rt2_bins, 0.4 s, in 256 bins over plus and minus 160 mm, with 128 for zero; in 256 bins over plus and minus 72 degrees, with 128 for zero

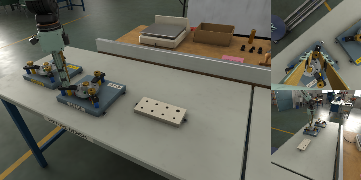R 761 477 121, 0 0 -100, 71 70 0, 32. Base. Camera 287 -204 579, 69 43 -58, 50 -86 -5

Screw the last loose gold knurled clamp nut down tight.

0 128 128 128 128 128 71 227 128 128 128
